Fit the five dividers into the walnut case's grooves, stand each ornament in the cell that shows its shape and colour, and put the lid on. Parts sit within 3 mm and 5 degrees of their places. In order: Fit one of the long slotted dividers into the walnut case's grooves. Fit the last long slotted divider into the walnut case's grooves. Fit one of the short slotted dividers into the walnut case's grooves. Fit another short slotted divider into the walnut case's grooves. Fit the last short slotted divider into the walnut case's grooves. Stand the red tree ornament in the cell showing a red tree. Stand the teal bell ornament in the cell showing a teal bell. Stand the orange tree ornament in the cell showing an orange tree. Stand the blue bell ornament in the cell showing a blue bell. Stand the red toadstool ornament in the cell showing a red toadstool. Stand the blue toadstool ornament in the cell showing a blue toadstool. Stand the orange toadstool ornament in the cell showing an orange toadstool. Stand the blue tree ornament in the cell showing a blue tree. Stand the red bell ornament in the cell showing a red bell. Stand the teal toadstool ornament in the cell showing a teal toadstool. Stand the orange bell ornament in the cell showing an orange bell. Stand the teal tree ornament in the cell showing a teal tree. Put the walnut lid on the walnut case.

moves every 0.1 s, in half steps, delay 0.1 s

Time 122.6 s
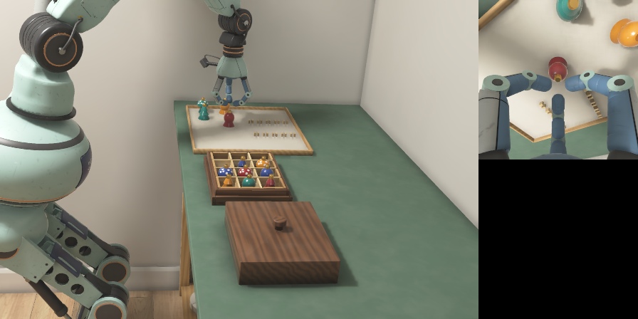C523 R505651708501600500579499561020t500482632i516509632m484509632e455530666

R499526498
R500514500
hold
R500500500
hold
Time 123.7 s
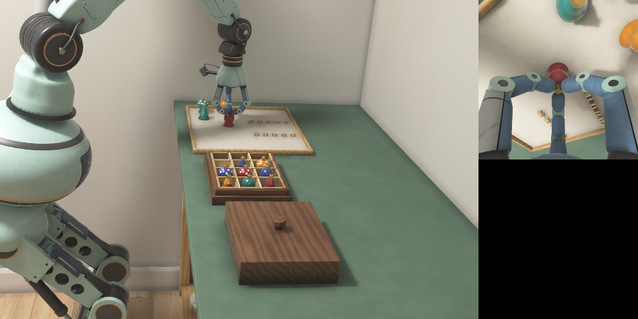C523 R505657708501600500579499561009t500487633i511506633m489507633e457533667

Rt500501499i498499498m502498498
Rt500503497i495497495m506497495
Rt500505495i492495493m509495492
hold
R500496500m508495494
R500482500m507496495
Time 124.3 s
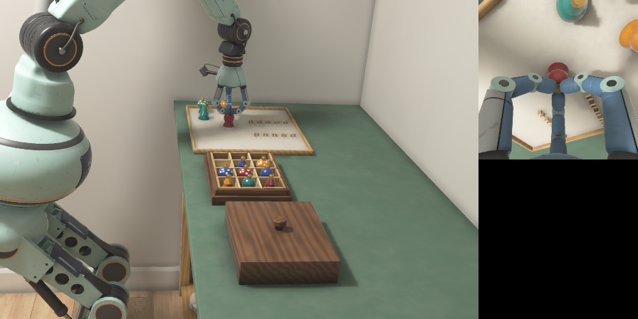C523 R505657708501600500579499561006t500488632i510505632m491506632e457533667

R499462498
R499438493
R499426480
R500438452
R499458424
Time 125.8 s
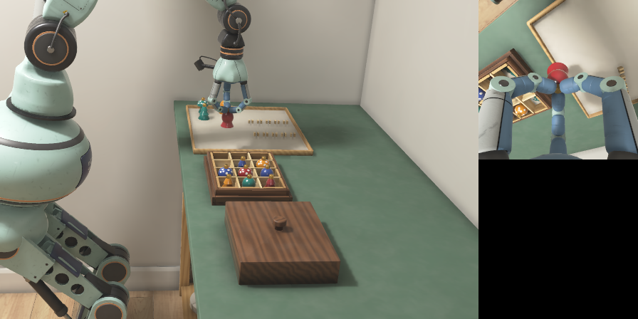C523 R504639654501600501579499561006t500488631i510505632m491506632e445514639

R496500398
R499500399
R499502402
R498506407
R499514427
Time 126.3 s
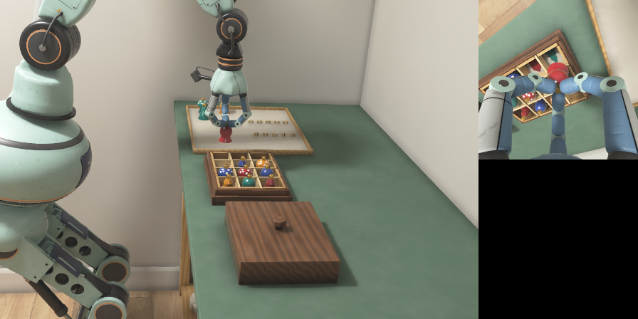C523 R503639626501600501579499561006t500488631i510505632m491506632e444513630

R498518453
R500514477
hold
hold
hold
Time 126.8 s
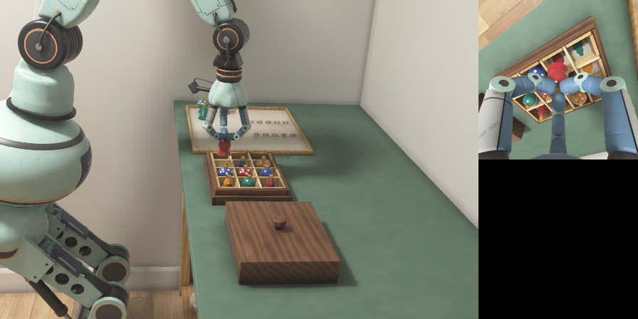C523 R503642615500600500579500561006t500488631i510505632m491506632e446514626

R500520500
R500542500503500500500
R500554500
R500554500
R500542500
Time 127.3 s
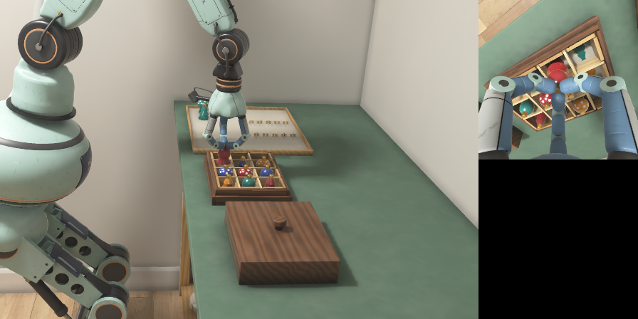C523 R503649615500600501579499561006t500488631i510505632m491506632e451518625

R500528500
R500514500i492496494m506495496
hold
hold
Rt500504498i494497496m505497497
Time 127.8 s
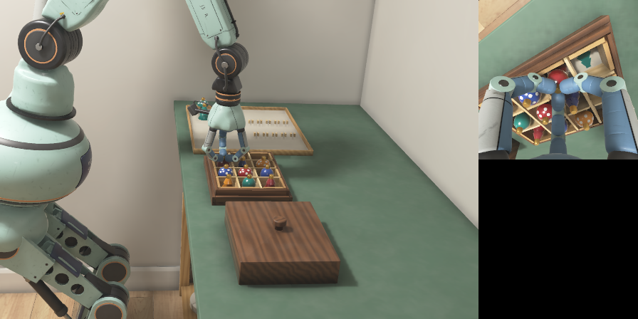C523 R503656615500600501579499561006t500488631i510505631m490505632e456521624

Rt500501499i498499499m502499499
Rt500499500i501500500m499501500
Rt500497500i503502500m497502500
Rt500495500i504503500m496502500
hold
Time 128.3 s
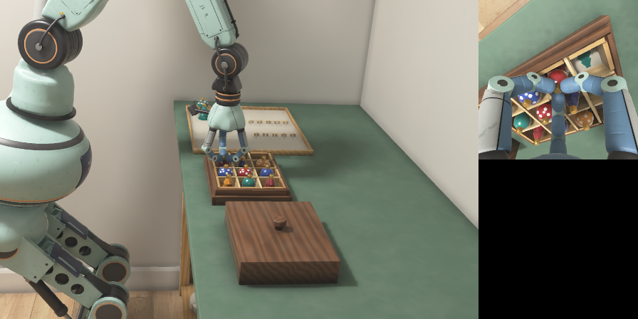C523 R503656615500600501579499561010t500487632i511506632m489506632e456521624

Ri503502500m497502500
hold
R500496500t500499501i502501501
R500478500m499501501
R499460506
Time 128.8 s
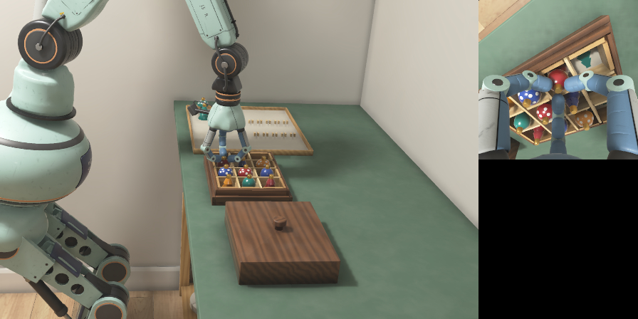C523 R503656615500600501579499561019t500482632i515509632m485509632e456521624

R494458528
R491468556
R487482584
R485494601
R482498609
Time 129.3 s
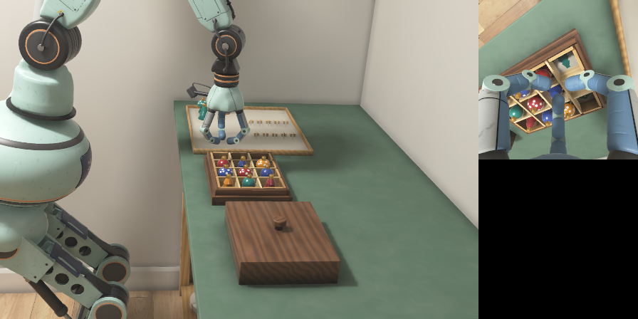C523 R501647626501600501579499561020t500482633i516509633m484509633e448515630

R482500609
R482500609
R483500610
R483500610
R483502610501500502500
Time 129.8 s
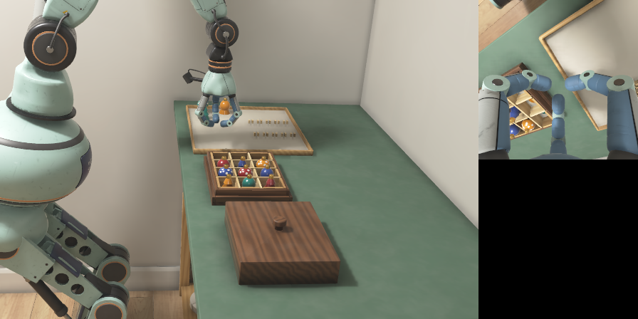C523 R497647655501600500579499561020t500482633i516509633m484509633e446515641

R484502609
R484500609500500500500
R483500610
R482500609
R482500609
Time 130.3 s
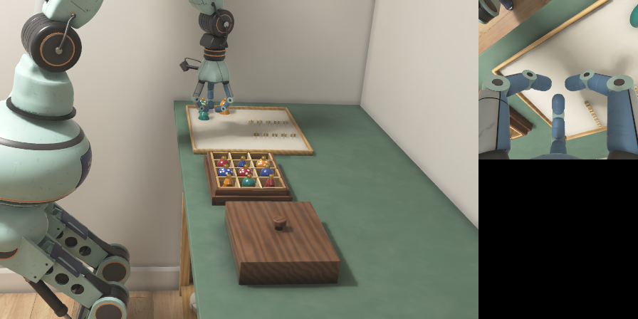C523 R492647685500600500579500561020t500482633i516509633m484509633e446518653

R483500610
R484502609
R484502609
R483502608
R485504601
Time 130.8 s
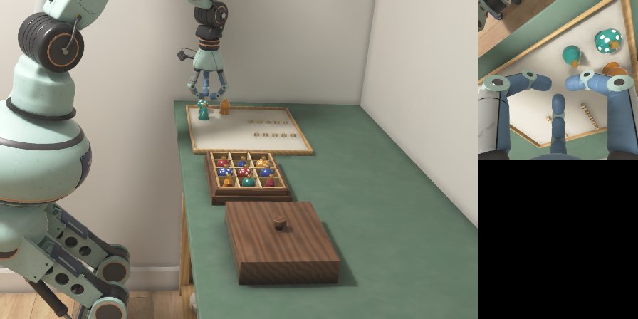C523 R487647715500600500579500561020t500482633i516509633m484509633e447524668

R486510580
R491514556
R497510528
R499504508
R500500500
